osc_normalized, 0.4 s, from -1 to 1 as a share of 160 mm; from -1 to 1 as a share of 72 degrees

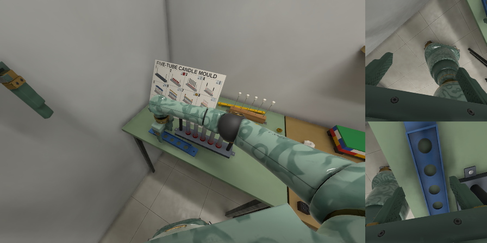R 536 -8 850, 0 -2 -100, 73 -68 1, 78. L 384 287 1204, 0 1 -100, 0 -100 -1, 110. Base. Camera 141 -16 1378, 66 -14 -74, -21 -98 0

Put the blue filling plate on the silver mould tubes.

[0.005, -0.004, -0.190, 0.000, 0.000, -0.003, -0.42, 0.000, 0.000, 0.000, 0.000, 0.000, 0.000, -1.00, 0.000, 0.000, 0.000]
